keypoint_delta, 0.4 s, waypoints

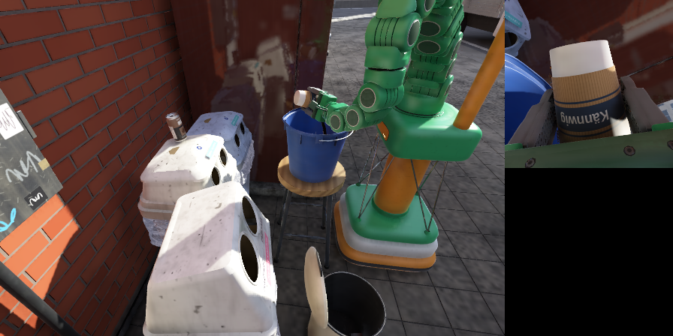R 213 378 963, -42 1 91, 23 -97 12, 71. Camera 1305, -2 59 80, 100 3 0

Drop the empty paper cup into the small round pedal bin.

R507500502479486491517514509
